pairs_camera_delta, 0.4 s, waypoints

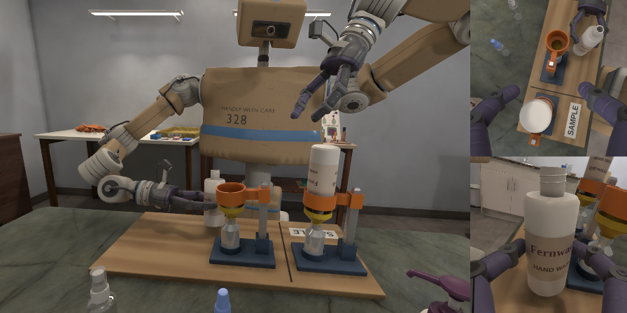R -56 111 559, 99 13 -2, -2 5 -100, 45, tips 0 -31 146, 0 31 146. L 134 -82 428, -55 83 8, -18 -21 96, 65, tips 0 41 146, 0 -40 147. Base. Camera 325, 3 -97 -23

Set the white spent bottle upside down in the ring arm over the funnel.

R: position x=-1 y=-54 z=-4 rotation rx=-37.5 ry=-6.2 rz=-4.1 grip=-15 thumb thumb_x=+0 thumb_y=+10 thumb_z=-2 index index_x=+0 index_y=-15 index_z=-3 | L: position x=+0 y=+0 z=+0 rotation rx=+0.0 ry=+0.0 rz=-0.1 grip=+1 thumb thumb_x=+0 thumb_y=+0 thumb_z=+0 index index_x=+0 index_y=+0 index_z=+0
